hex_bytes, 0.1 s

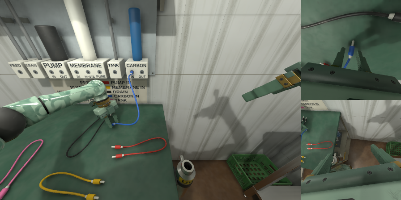R 307 131 238, -20 83 52, 94 1 34, 110. L -211 422 406, 22 97 -13, 52 0 86, 34. Base. Head 0 33. Camera 454, 0 55 84, 100 0 0

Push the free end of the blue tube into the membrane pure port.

800800800800800800000800800800800800800B1A800800800800800
